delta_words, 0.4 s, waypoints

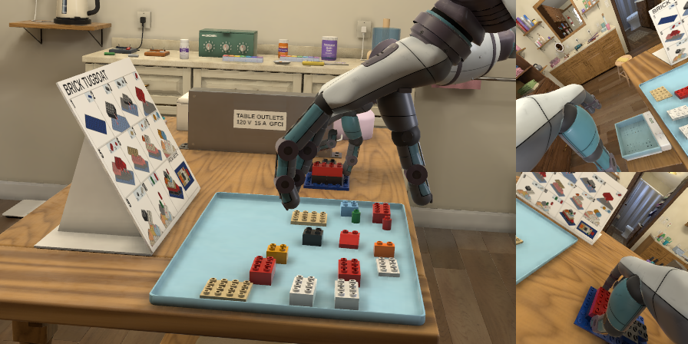R 163 393 1779, -4 100 0, -99 -4 11, 36, tips 21 20 153, 21 97 154, 9 56 79. L 113 223 894, 0 100 0, 100 0 7, 119, tips 22 14 152, 30 -130 154, 6 -130 154. Base. Camera 438, 1 23 97, 100 -4 0

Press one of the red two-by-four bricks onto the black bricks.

R down 18 away 2 tipright 3 close 15t504532493i504469494m500500500 L left 2 down 1 away 1 tipaway 0 B500500500
